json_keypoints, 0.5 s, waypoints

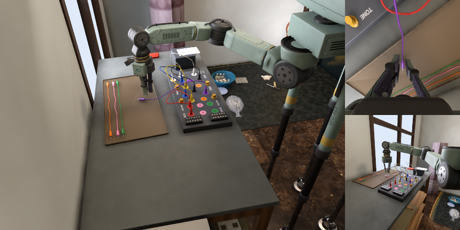R 763 -225 72, -1 1 -100, 55 84 0, 15. Base. Camera 782 781 728, -10 -77 -63, -98 17 -5
{"arm": {"points": [764.6, -225.9, 191.5, 753.7, -239.8, 71.6, 772.9, -210.7, 71.5]}, "base": [0.0, 0.0, 0.000]}

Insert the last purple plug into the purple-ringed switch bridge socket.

{"arm": {"points": [781.1, -234.8, 140.9, 772.0, -250.2, 21.0, 790.8, -220.8, 20.9]}}
